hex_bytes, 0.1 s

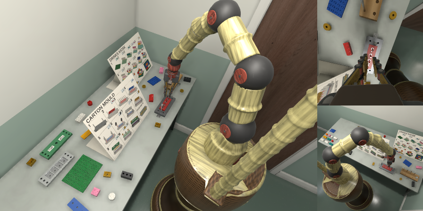R 161 878 881, 0 100 1, 99 0 -16, 16. Base. Camera 993, 8 75 65, 99 -11 0

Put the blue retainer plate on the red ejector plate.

6EF7757C57F97ED7949B2800800800
